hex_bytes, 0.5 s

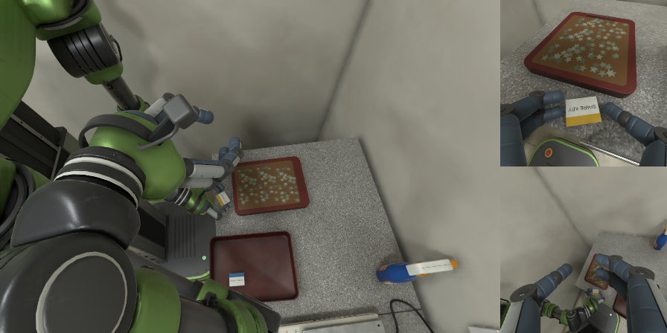R -54 272 189, 48 61 63, 57 32 -75, 33, tips 0 -26 145, 12 25 147, -12 25 147. L -119 850 316, 71 64 30, 35 5 -93, 52, tips 0 35 132, 12 -34 134, -12 -34 133. Camera 1732, -3 89 46, 100 4 0

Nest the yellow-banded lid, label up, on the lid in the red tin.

8007FC801800800800BC38008008008008008008008008007FA7F97FF800800800B518007937DA8008677D88008577D5
